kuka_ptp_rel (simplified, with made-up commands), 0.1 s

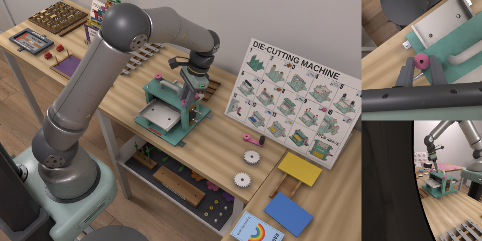R joints 39 34 32 104 -11 67 -153, 462 -93 159, -31 17 -94, 49 87 0, 26. Torso joints 530. Camera -168 -634 981, 50 45 -74, 63 -78 -5

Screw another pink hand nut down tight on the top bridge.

PTP_REL {A1 -0.04, A2 0.22, A3 -0.08, A4 0.11, A5 -0.12, A6 -0.32, A7 0.05}
GRIP(15.6)
